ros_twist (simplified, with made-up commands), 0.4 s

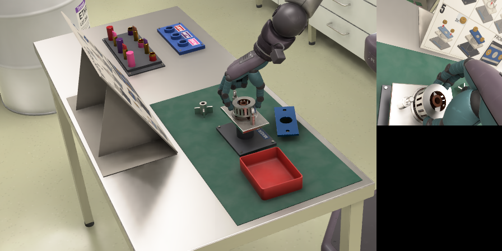R 554 0 100, 0 0 -100, 88 -48 0, 49, tips 15 13 124, 24 77 125, 6 77 125, -10 40 64, -21 40 58. Base. Camera 1104 1179 903, -27 -79 -55, -92 38 -10

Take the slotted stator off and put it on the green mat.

twist: {linear: {x: -0.022, y: -0.056, z: 0.103}, angular: {x: 0.00, y: 0.00, z: -0.20}}
gripper: {position: 0.034}
thumb: {thumb_x: 0.001, thumb_y: 0.003, thumb_z: 0.000}
index: {index_x: -0.001, index_y: -0.006, index_z: -0.001}
middle: {middle_x: 0.000, middle_y: -0.005, middle_z: 0.000}
ring: {ring_x: 0.000, ring_y: -0.001, ring_z: -0.010}
little: {little_x: -0.001, little_y: -0.001, little_z: -0.006}
cmd_vel: {linear: {x: 0.000, y: 0.000}, angular: {z: 0.000}}
